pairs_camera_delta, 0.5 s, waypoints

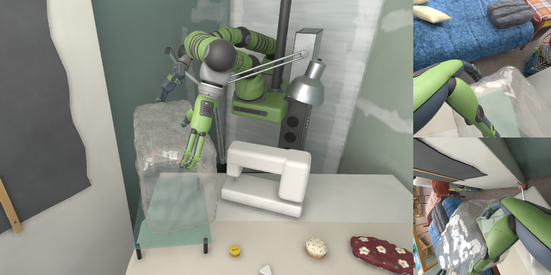R -142 -159 1030, 10 64 -76, -62 64 46, 118, tips 15 -28 141, 23 111 144, 7 111 143. L -60 15 742, -39 59 71, -8 -79 61, 118, tips 15 28 141, 23 -110 144, 6 -110 144. Camera 806, 0 -89 -47

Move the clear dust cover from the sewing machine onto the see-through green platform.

R: position x=+6 y=+85 z=+32 rotation rx=-0.9 ry=+0.7 rz=+0.1 thumb thumb_x=+0 thumb_y=+0 thumb_z=+0 index index_x=+0 index_y=-1 index_z=+0 middle middle_x=-1 middle_y=-7 middle_z=+2 | L: position x=-4 y=+85 z=+38 rotation rx=+0.7 ry=+0.9 rz=+1.2 grip=-10 thumb thumb_x=+0 thumb_y=+0 thumb_z=+0 index index_x=+0 index_y=+6 index_z=+1 middle middle_x=+0 middle_y=+5 middle_z=+1
